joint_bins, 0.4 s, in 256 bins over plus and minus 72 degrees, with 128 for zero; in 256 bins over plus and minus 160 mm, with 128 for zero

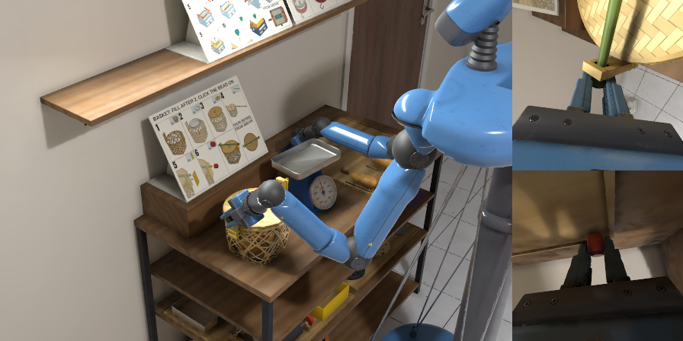R joints -3 36 57 -3 -48 4, 799 -184 837, 71 0 -71, 0 100 0, 23. L joints 41 14 123 28 -99 63, 513 462 994, 70 1 -71, -71 -1 -70, 20. Torso joints 624. Base. Camera -560 1600 2140, 55 -65 -53, -76 -65 0

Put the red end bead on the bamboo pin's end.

132 127 160 153 86 130 35 128 128 128 128 128 128 28 128 128 128 128
